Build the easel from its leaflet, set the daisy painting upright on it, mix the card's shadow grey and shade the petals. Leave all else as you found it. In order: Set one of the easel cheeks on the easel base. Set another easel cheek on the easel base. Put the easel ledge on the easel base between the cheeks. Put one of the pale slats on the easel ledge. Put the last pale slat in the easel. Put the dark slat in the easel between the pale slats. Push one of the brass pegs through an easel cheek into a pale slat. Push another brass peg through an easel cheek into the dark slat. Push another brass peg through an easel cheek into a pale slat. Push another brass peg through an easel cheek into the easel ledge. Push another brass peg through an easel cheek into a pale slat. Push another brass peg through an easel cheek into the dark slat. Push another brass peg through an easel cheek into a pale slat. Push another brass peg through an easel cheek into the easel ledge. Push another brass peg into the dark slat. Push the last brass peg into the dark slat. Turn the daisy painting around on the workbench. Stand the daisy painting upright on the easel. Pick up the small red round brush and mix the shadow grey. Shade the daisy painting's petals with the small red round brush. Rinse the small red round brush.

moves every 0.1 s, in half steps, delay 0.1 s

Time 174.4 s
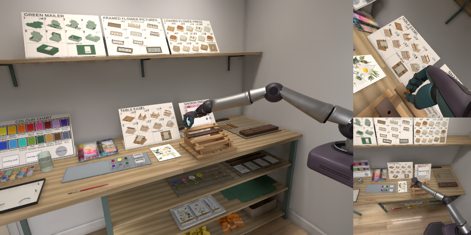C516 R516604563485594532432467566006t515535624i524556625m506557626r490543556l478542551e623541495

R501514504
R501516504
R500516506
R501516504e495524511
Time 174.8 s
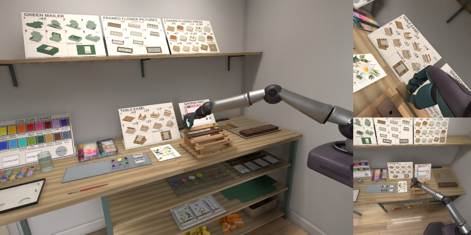C516 R516607564486594532432467566006t515535624i524556625m506557625r490543556l478542551e622543496

R501512502
hold
hold
Rt500510498i499495498m500494497
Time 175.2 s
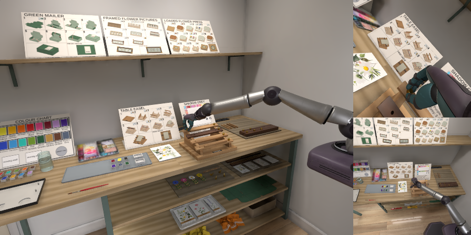C516 R515609565485594532432467566006t515535624i524556625m506557625r490543556l478542551e622546497

Rt500511497m500493497l501500500
Rt500509498i499496499m500495498
Rt500503499i500499500m500498499l500500499
Rt500499500i500501500m500501500l499500500
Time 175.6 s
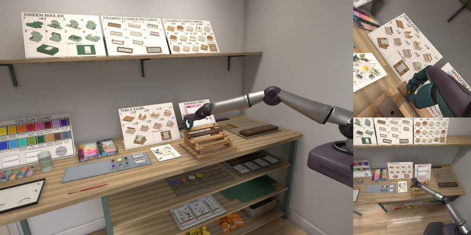C516 R515609565485594532432467566006t515535625i524555625m507557625r490543556l478542551e622546497

Rt500496500i500503500m500503500
Rt500495500i500506500m500505500
Rt500491500i500511500m499510500r500498504l500500503
Rt500491500i500511500m499511500r500499504l501498505
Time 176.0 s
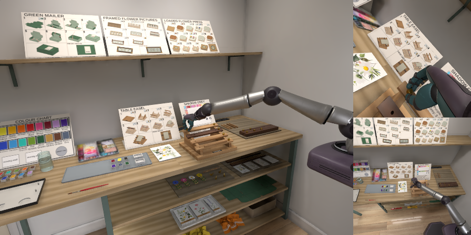C516 R515609565485594531432467566013t515532624i524559625m507560625r490543556l477542551e622546497

Rt500495500i500511500m499510500r500498507l502498506
Rt500500499l501499503
Rt500502500m501499500r500499505l501500502
Ri500503501m501496500r500500502l500500502
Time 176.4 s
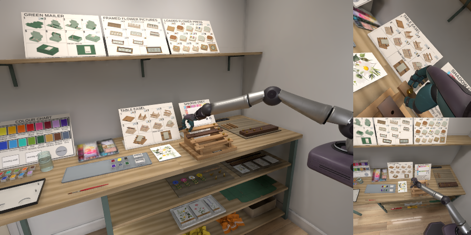C516 R515609565485594532432467566029t515526624i524570625m505571625r490540563l478540557e622546497

Ri500497500r500500502
Ri500496500
Ri500496500r500500501l501499501
hold
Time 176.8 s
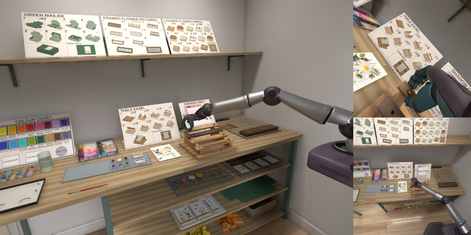C516 R515609565485594532432467566026t515527625i524569625m506567625r490540565l478540559e622546497

Ri500497500
R507492498
R524466496498502500500i500497500
R547436495498506500500
R578426509496510499500
R601438525495514497500i500501500
